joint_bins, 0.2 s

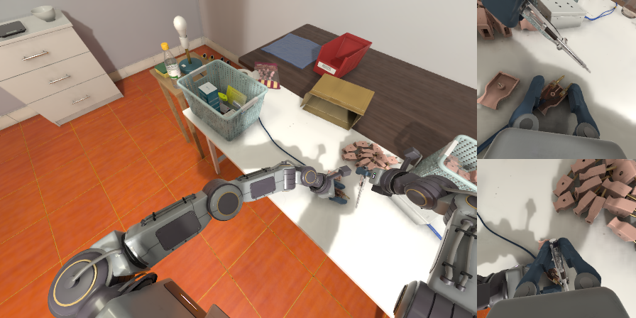R joints 103 4 -35 18 -63 -21 -144, 631 -182 83, 50 39 -77, 41 -89 -18, 6. L joints 87 -16 47 29 -10 -26 117, 558 -165 15, 33 -82 -47, -93 -37 0, 38. Torso joints 252. Base. Camera 216 37 558, 42 28 -87, 55 -83 0

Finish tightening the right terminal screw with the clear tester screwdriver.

128 128 128 128 128 128 128 18 128 128 128 128 128 128 128 101 128 128 128 128
